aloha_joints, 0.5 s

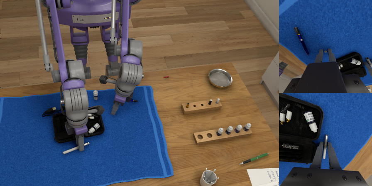R joints -3 71 102 -3 77 80, 732 -147 18, 13 -4 -99, 96 24 12, 16. L joints -11 57 119 12 87 77, 596 2 18, -9 -21 -97, 92 -40 0, 18. Torso joints 315. Camera 1221 -115 946, -58 20 -79, 22 97 8
[-0.189, 0.988, 2.081, 0.204, 1.524, 1.337, 0.23, -0.053, 1.239, 1.779, -0.054, 1.339, 1.395, 0.20, 0.315]

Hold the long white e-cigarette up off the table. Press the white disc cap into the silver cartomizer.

[-0.189, 0.987, 2.082, 0.204, 1.523, 1.337, 0.07, -0.053, 1.240, 1.779, -0.054, 1.338, 1.395, 0.00, 0.314]
